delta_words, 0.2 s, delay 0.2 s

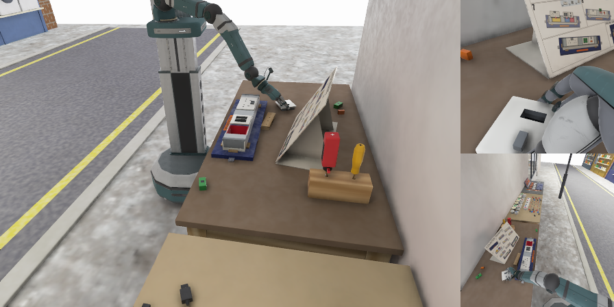R 266 668 1503, 64 75 16, 24 0 -97, 57, tips 15 -2 125, 15 96 126, 7 44 64. Base. Camera 688, -2 54 84, 100 3 0

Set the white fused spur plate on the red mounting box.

R right 1 up 13 tipaway 0 close 15t500508501i500492501m499500499 B500500500
